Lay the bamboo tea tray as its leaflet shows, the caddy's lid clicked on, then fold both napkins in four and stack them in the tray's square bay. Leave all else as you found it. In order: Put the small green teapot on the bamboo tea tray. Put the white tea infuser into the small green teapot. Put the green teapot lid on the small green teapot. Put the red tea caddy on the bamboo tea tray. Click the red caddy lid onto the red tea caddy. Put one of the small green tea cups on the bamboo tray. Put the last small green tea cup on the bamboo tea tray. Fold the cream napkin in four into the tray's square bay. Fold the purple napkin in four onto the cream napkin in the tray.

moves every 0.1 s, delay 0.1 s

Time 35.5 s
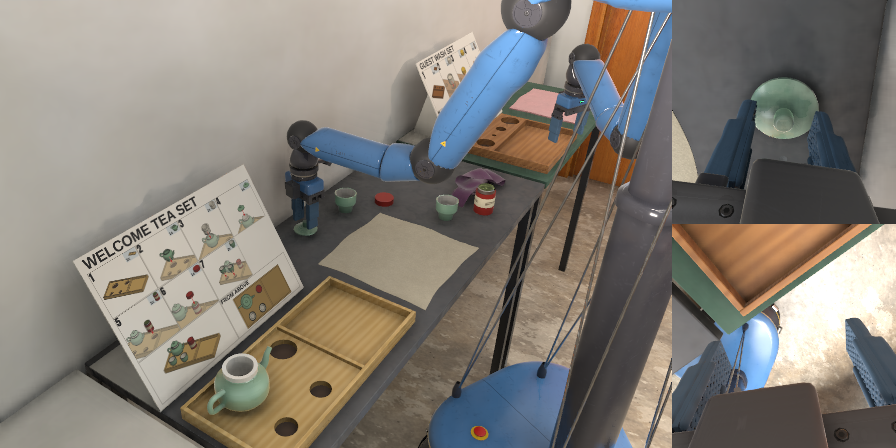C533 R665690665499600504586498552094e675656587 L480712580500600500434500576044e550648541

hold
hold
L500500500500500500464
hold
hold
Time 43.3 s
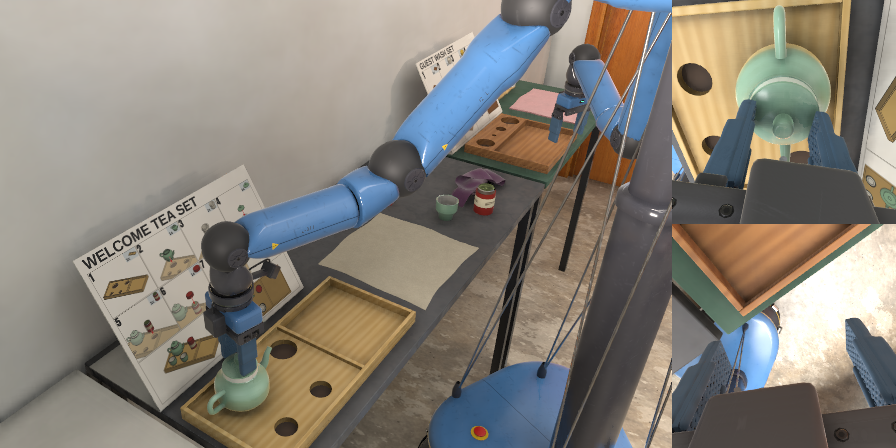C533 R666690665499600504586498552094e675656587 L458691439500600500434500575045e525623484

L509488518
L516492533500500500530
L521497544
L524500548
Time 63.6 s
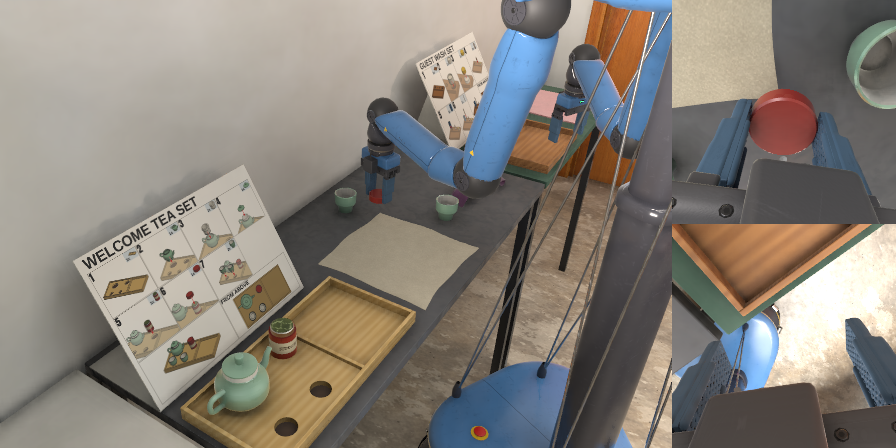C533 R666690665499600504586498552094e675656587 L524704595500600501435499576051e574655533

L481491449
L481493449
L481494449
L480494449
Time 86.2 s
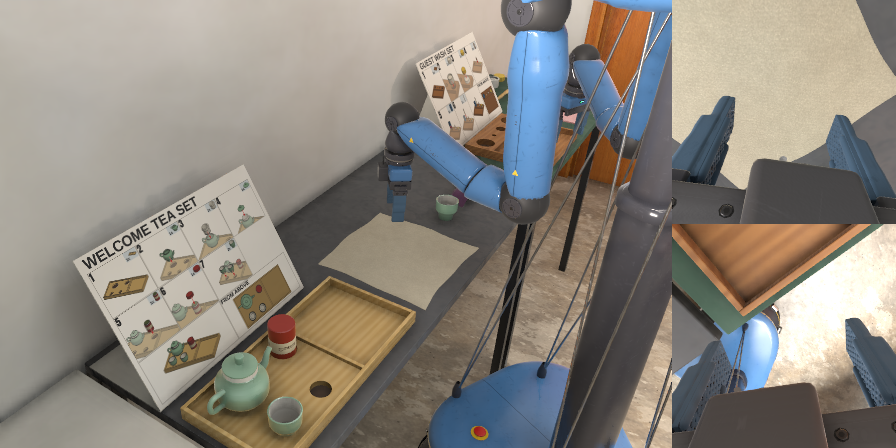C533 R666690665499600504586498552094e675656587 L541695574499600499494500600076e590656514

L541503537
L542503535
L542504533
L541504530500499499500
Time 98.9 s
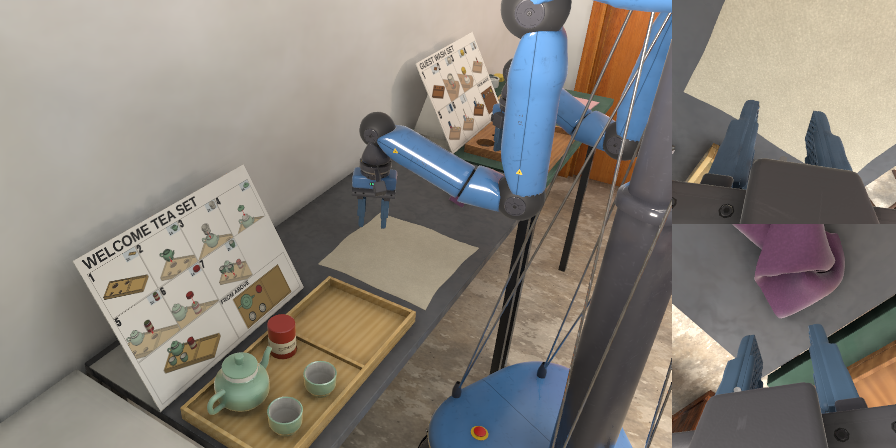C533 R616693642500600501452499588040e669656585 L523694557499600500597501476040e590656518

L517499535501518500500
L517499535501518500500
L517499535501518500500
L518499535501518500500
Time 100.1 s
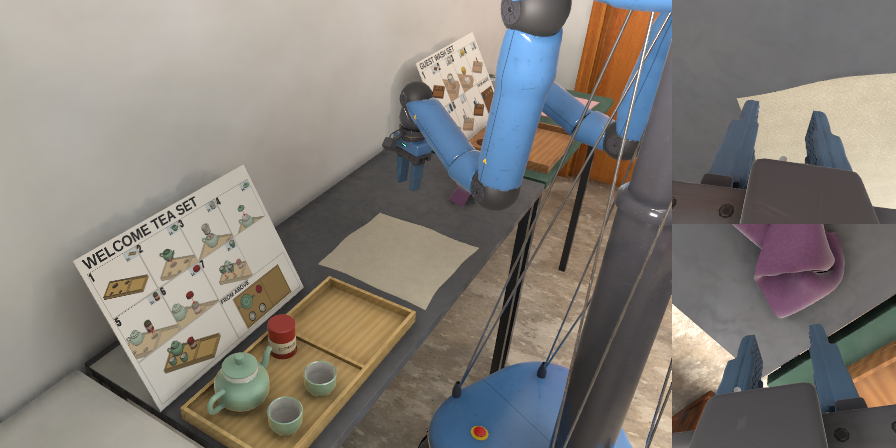C533 R616693642500600501452499588040e669656585 L546693600499600501552501414040e580656530

L507499514
L504500507
hold
hold
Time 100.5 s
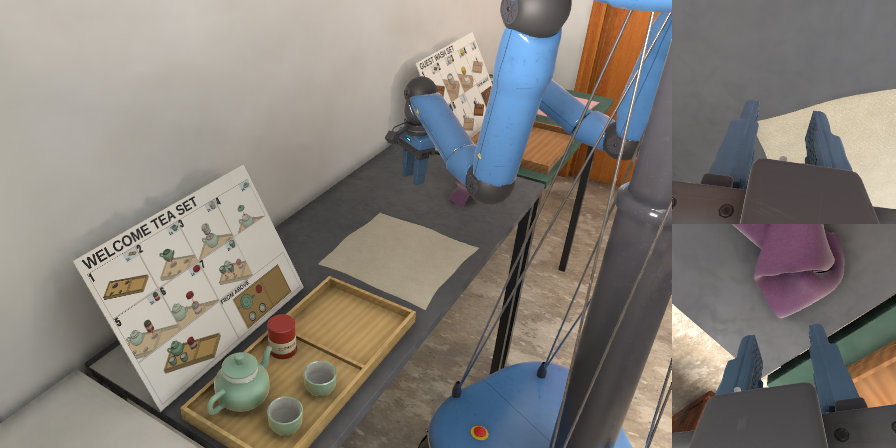C533 R616693642500600501452499588040e669656585 L549693605500600500548501412040e579656533

hold
hold
L500499500
R500495500e500495500 L500494500e500495499
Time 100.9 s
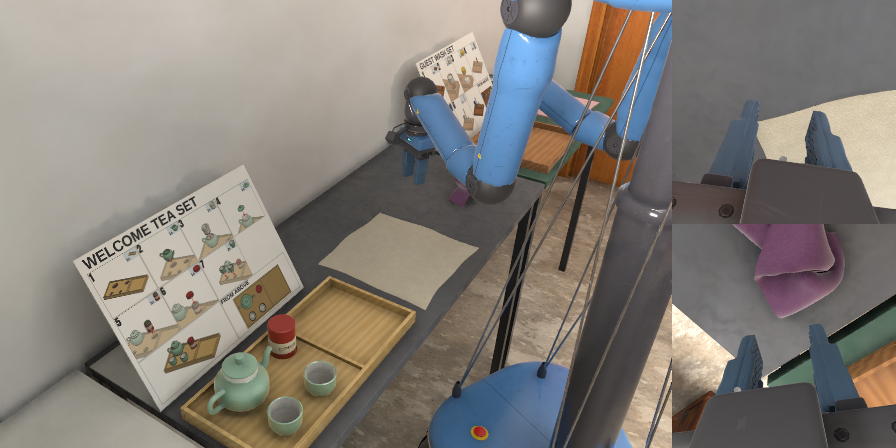C533 R616693642500600501452499588040e669656585 L549693604500600501548501412040e579656533

R500487500e500487500 L500486500e500487499
R500479500e500481501 L500480500e500481500
R501475500e499479501 L500476500e500479500
R501475500e499479501 L500475500e500479500
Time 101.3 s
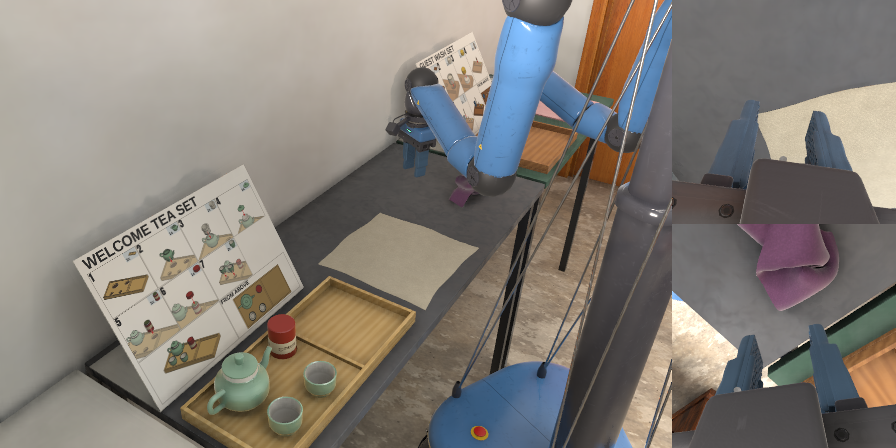C533 R616685642500600501452499588040e669648585 L549685605500600501548501412040e579648533

R500478499e500479501 L500478500e500480500
R500485499e501480499 L500485499e501480498
R500493500e501487499 L500493499e501487498
hold
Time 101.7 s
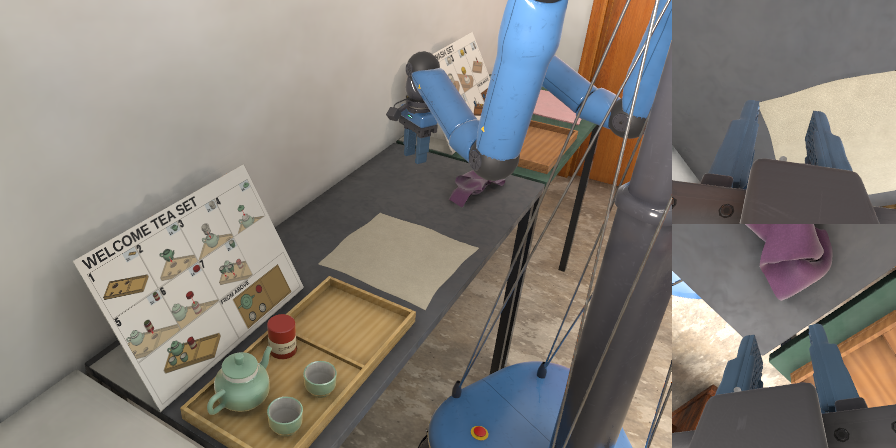C533 R616678642500600501452499588040e669640585 L549678604500600501548501412040e579640533

hold
L500499501
hold
hold
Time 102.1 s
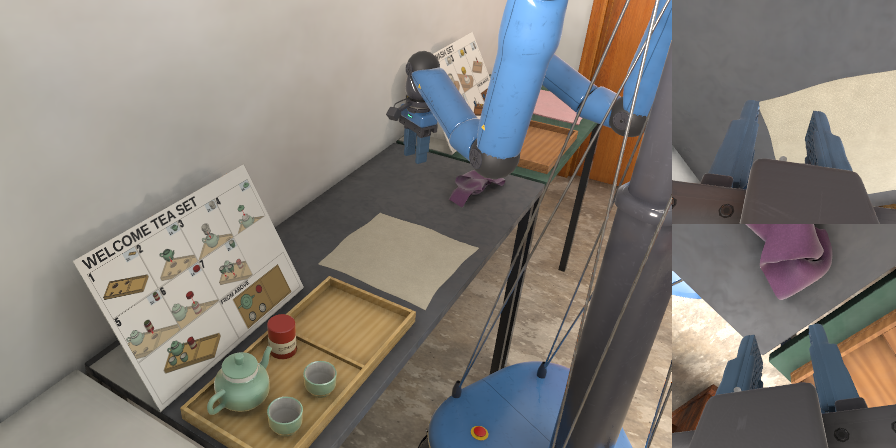C533 R616678642500600501452499588040e669641585 L549678605500600501548501412040e579640533

B498504507
B494511521
B490519536
L498499496501500500500 B486526549
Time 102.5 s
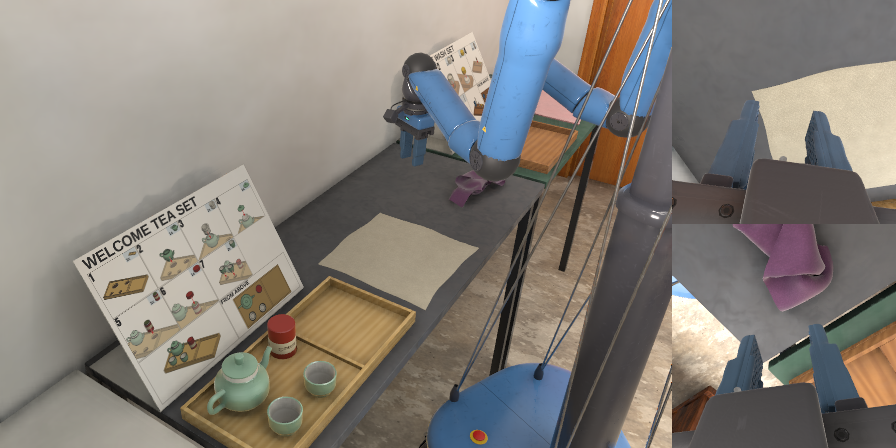C533 R608678637499600500447499585040e663641583 L543678596499600500553501415040e576640525

B482531560
L498500496 B480534566
B479535568
B480534567
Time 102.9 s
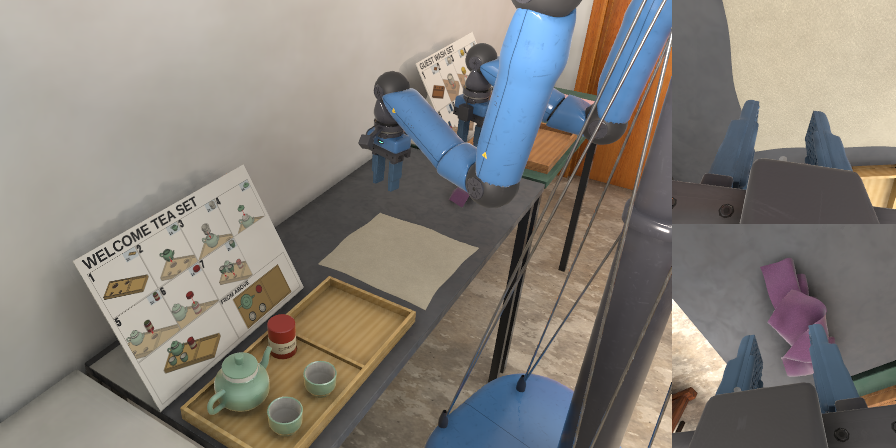C533 R579678612500600501431499573040e645641571 L524678559499600501569501428040e572640497

B481531563
B485527553
B489521540
B493513526
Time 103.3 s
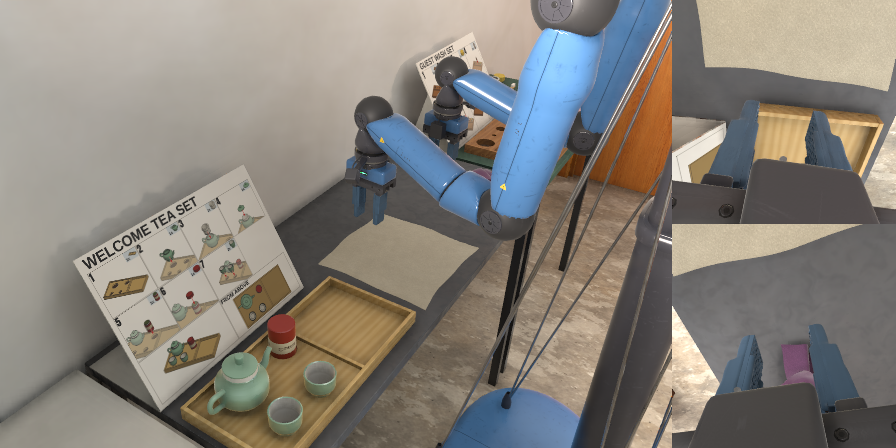C533 R561677589499600501420499560040e632641559 L515678527499600501580502440040e572640474

B497505512
hold
hold
hold
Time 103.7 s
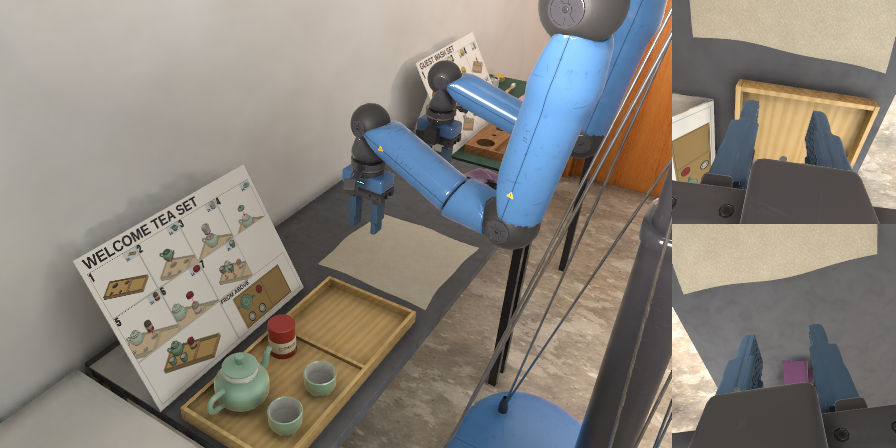C533 R559678587499600501419499559040e631641558 L515678524499600501581501442040e572640472

hold
hold
hold
hold
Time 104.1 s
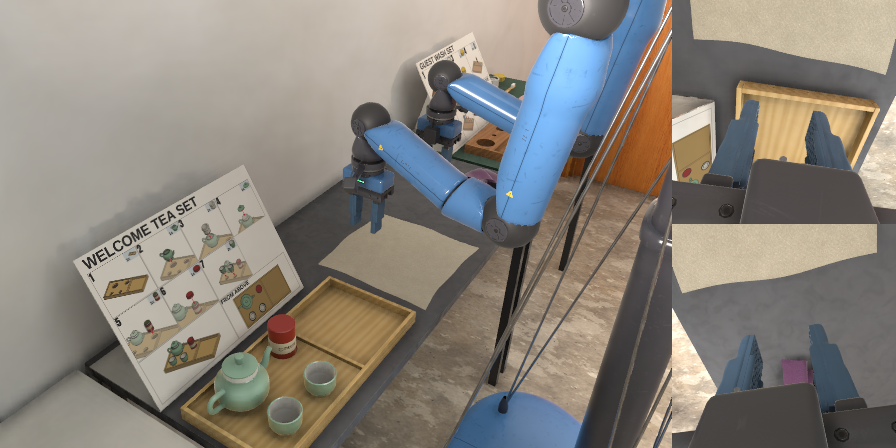C533 R559678586499600501419499559040e631641558 L514678523499600501581501441040e572640472

hold
hold
R500506499 L501506502
R498513496 L503514502
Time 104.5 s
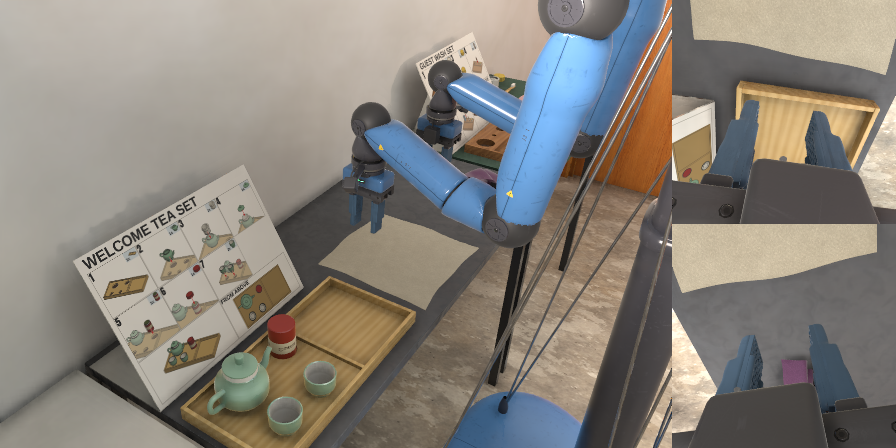C533 R559679587499600501419499559040e631641557 L515679524499600501581501441040e572640472

R497525493 L505525503
R496537492500499500500 L506536506
R496545491 L508544509500499499500
R496548491 L509548510
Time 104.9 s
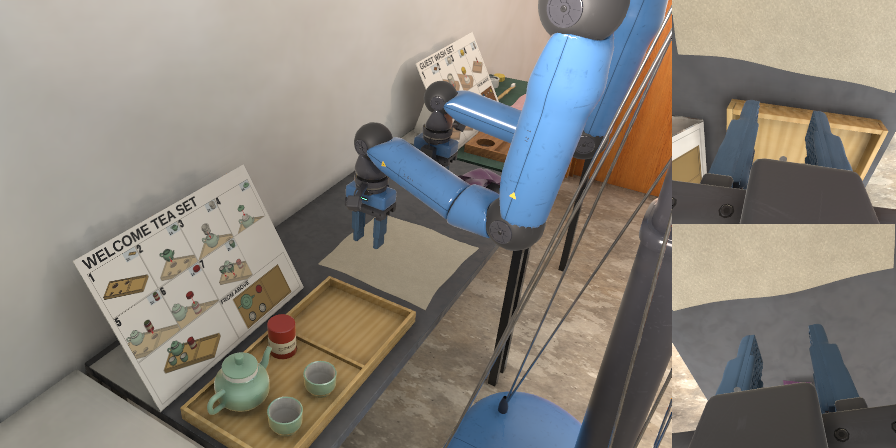C533 R557694583500600501419499558040e633641556 L517694527500600500581500442040e574641471

R496544492499499500500 L508544509
R496538493 L507537507500500500500
R497530495 L504529504
R499523497 L502523501
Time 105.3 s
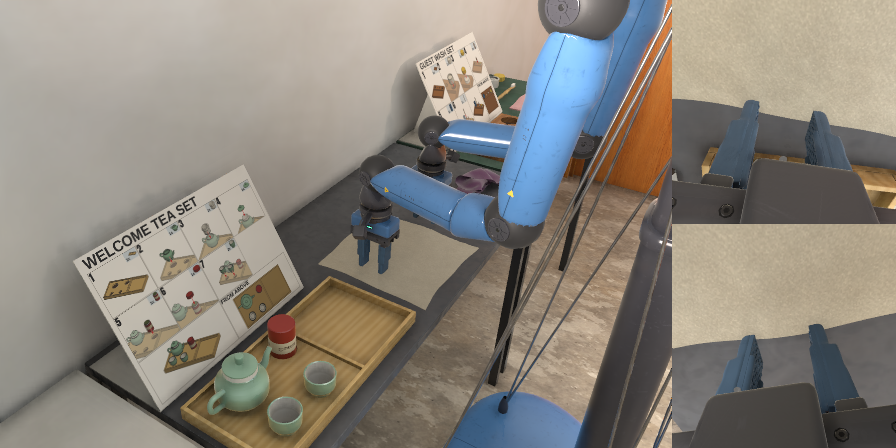C533 R556712580500600500418500558040e631641557 L520711530500600500582500442040e574641472

R500517499 L501517500
R500513500 L501513500
R500507500 L500507501
hold
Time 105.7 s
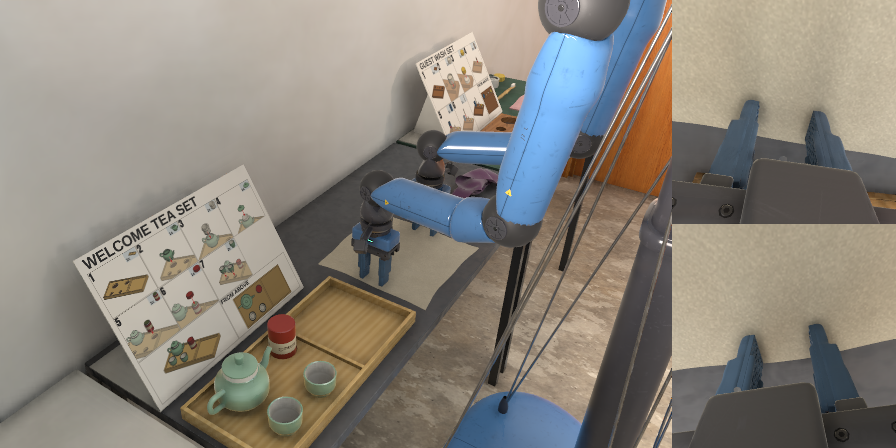C533 R556717580500600500418500558040e630640557 L521717530500600500582500442040e573640472

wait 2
L500501499
R501501500
R500502500 L501502500
R500503500 L500503500
R501503500500500500490 L500503499500500500490
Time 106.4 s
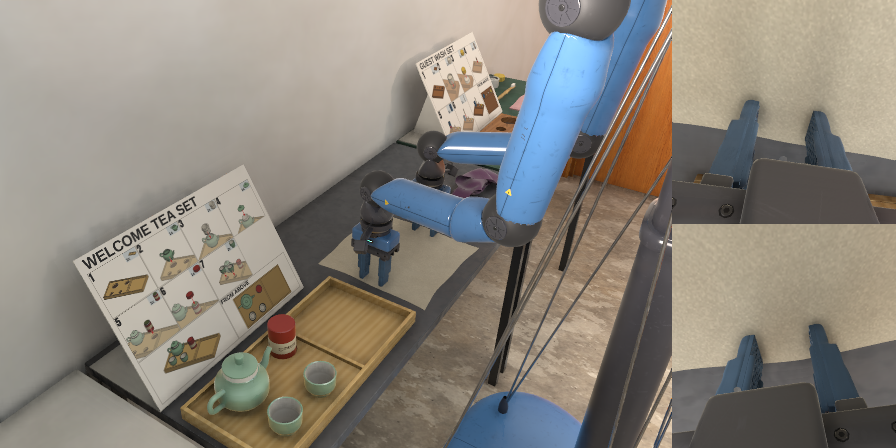C533 R556717580500600500418500558040e630640557 L521717530500600500582500442040e573640473

R501503501500500500490 L500503499500500500490
R501503501500500500490 L500502499500500500490
L500503499500500500490
R500503500500500500490 L499503499500500500490
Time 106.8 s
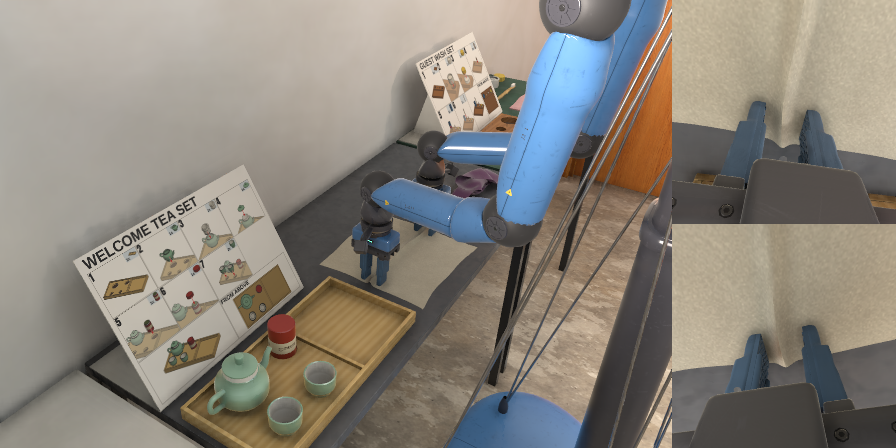C533 R556717580500600500418500558023e630640557 L521717530500600500582500442030e573640472

R500503500500500500490 L499503499500500500490
R500503501500500500490 L500502499500500500490
R500503501500500500490 L500503500500500500490
R500503500500500500495 L499503500500500500490
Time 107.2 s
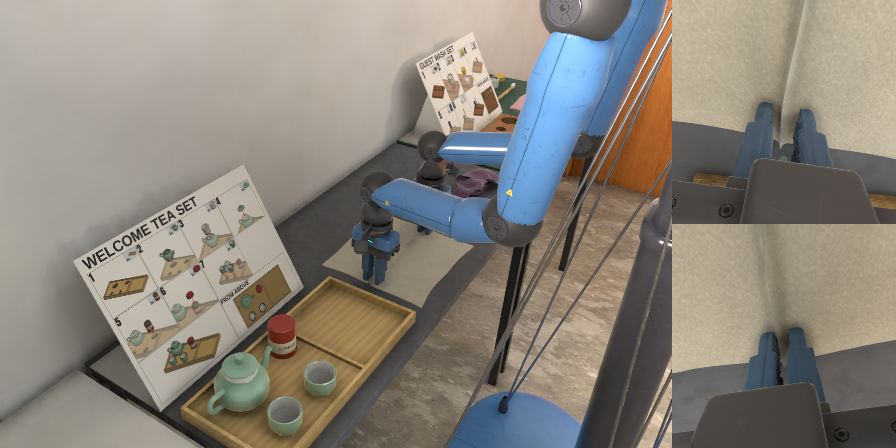C533 R556717580500600500418500558004e630640557 L521717530500600500582500442020e573640472

R500503500500500500495 L500503500500500500490
L500503500500500500492
L500502500500500499495
L499502500500500499495
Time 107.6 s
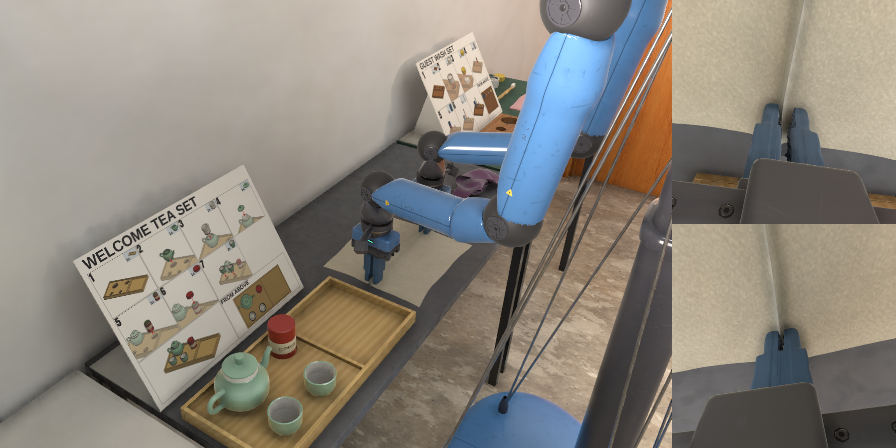C533 R556717580500600500418500558002e630640557 L521717530500600500582500442010e573640472

L499502500500500500495
hold
hold
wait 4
R500497501500500500497 L500496500500500500497
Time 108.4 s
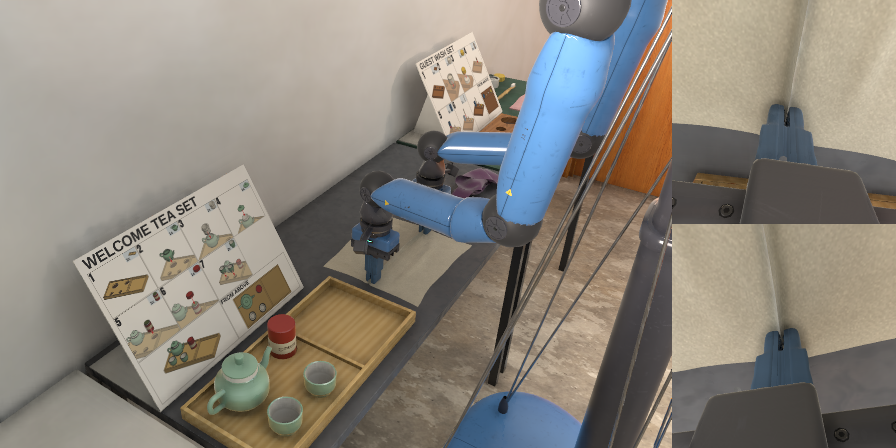C533 R556717580500600500418500558002e630640557 L520717530500600500582500442002e573640472

R500488501 L500488500
R500474501 L501475500500499500500
R501462501500499500506 L503463499500498500506
R503456505501495500500 L512456498500495499500
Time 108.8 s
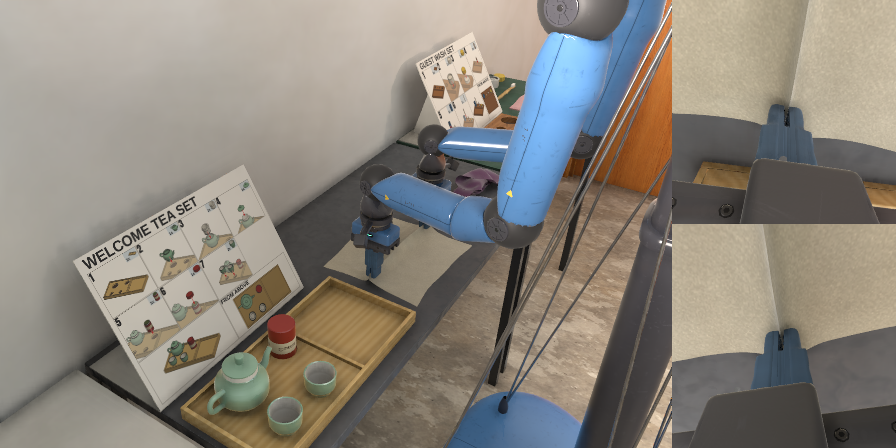C533 R556709581499600500418500557002e632641556 L521709530500600500582501443002e575641471

R504456509501490500500 L521456498500491499500
R504463513501486500500 L530464499501486499500
R503472516502483500506 L536473500501483498500
R503479516502482500500 L539480501501482498500
